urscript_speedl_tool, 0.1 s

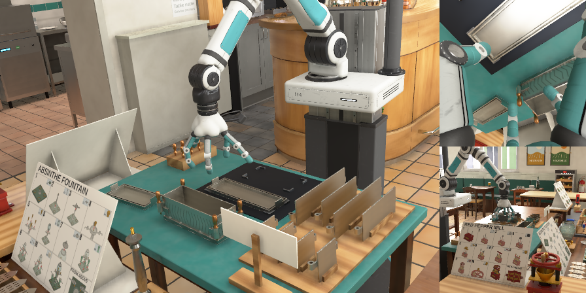R -70 530 1237, -1 100 1, -67 0 -74, 105, tips 0 -60 147, 112 -37 129, 36 49 146, -36 49 147, -113 -36 129. Base. Camera 1497, -3 37 93, 100 9 0

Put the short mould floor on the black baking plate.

speedl(in_tool([-0.244, 0.159, -0.003, 0.01, 0.02, -0.12]), a=5)
rq_move(86)
set_thumb([0.000, 0.000, 0.000])
set_index([0.000, 0.000, 0.000])
set_middle([0.000, 0.000, 0.000])
set_ring([0.000, 0.000, 0.000])
set_little([0.000, 0.000, 0.000])
set_base([0.000, 0.000, 0.00])
